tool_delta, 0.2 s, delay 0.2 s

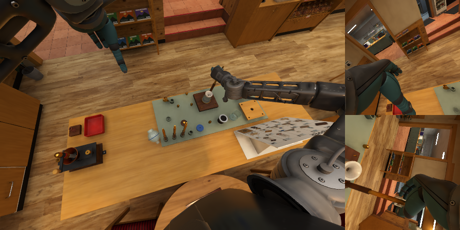R 289 541 507, 50 47 73, -82 0 57, 30, tips 15 24 124, 24 69 125, 6 69 125, -10 40 66. L -158 230 280, 0 100 0, 52 0 -86, 96, tips 15 12 123, 21 -106 124, 4 -106 125, -13 -107 122. Head -31 67. Camera 793, 0 92 39, 100 0 0

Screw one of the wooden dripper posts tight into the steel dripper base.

R578500540483493492499t500500500i500500500m500501500r500500499 L500500500
